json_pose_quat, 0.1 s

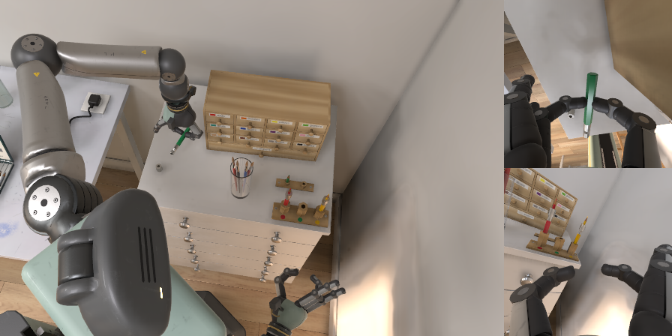R 401 -158 89, 95 30 7, 22 -82 53, 36, tips 0 -27 129, 23 99 132, 0 26 131, -23 101 131. L 455 381 86, 0 -1 -100, 33 -94 1, 5, tips 0 15 129, 23 -84 142, 0 -8 131, -23 -85 142. Base. Camera 86 -195 1125, 37 30 -88, 70 -71 5
{"right": {"position": [0.401, -0.158, 0.089], "rotation": [0.093, 0.619, 0.286, 0.726], "gripper": 0.036, "thumb": [0.000, -0.027, 0.129], "index": [0.023, 0.099, 0.132], "middle": [0.000, 0.026, 0.131], "ring": [-0.023, 0.101, 0.131]}, "left": {"position": [0.455, 0.381, 0.086], "rotation": [0.004, 0.986, 0.166, 0.001], "gripper": 0.005, "thumb": [0.000, 0.015, 0.129], "index": [0.023, -0.084, 0.142], "middle": [0.000, -0.008, 0.131], "ring": [-0.023, -0.085, 0.142]}, "base": [0.000, 0.000, 0.000]}

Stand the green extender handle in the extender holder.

{"right": {"position": [0.407, -0.151, 0.095], "rotation": [0.140, 0.601, 0.328, 0.716], "gripper": 0.043, "thumb": [0.000, -0.031, 0.129], "index": [0.023, 0.104, 0.128], "middle": [0.000, 0.030, 0.131], "ring": [-0.023, 0.103, 0.128]}, "left": {"position": [0.456, 0.375, 0.112], "rotation": [0.022, 0.984, 0.175, 0.005], "gripper": 0.000, "thumb": [0.000, 0.004, 0.122], "index": [0.023, -0.082, 0.143], "middle": [0.000, 0.009, 0.120], "ring": [-0.023, -0.083, 0.143]}}
